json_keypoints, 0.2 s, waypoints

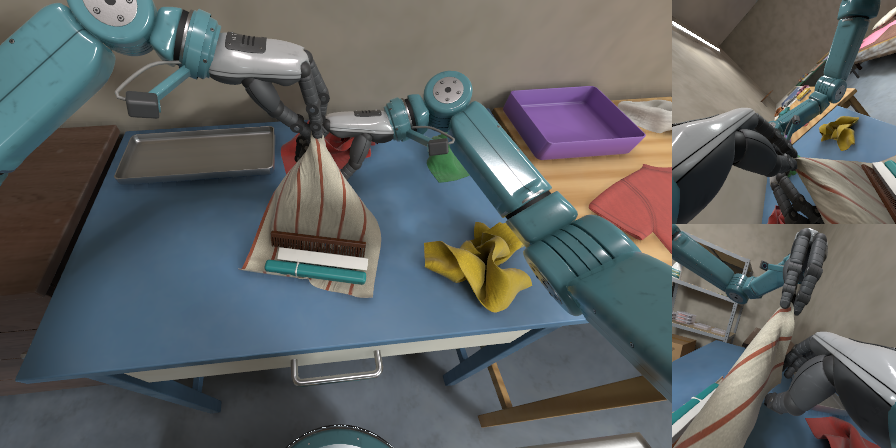R 545 -15 891, -29 57 -77, 32 81 49, 36, tips 15 21 125, 21 72 125, 4 73 125. L 522 -11 1002, 0 -42 -91, 1 91 -42, 0, tips 14 -39 125, 23 -50 125, 5 -46 125. Base. Head -6 54. Camera 179 -7 1261, 58 -6 -81, -10 -99 0
{"right": {"points": [579.9, -84.1, 983.3, 535.7, -38.3, 877.8, 553.4, 7.4, 905.1], "thumb": [15.3, 21.2, 124.7], "index": [21.2, 72.2, 125.1], "middle": [4.4, 72.5, 125.1]}, "left": {"points": [522.7, 39.1, 1110.5, 522.2, -2.3, 997.4, 522.1, -20.5, 1005.8], "thumb": [14.2, -39.1, 125.3], "index": [22.8, -50.0, 125.4], "middle": [4.7, -45.7, 124.6]}, "base": [0.0, 0.0, 0.000], "head": [-0.100, 0.948]}

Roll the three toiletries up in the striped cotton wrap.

{"right": {"points": [577.4, -83.4, 985.4, 533.6, -35.9, 881.2, 549.3, 5.8, 906.0], "thumb": [15.3, 26.2, 123.7], "index": [21.2, 70.2, 125.1], "middle": [4.4, 69.5, 125.1]}, "left": {"points": [522.7, 39.7, 1110.1, 522.2, -1.3, 996.8, 522.1, -20.2, 1005.6], "thumb": [15.7, -52.0, 120.4], "index": [20.5, -41.7, 122.0], "middle": [4.3, -43.8, 123.6]}, "base": [0.1, 0.1, 0.000], "head": [-0.096, 0.948]}
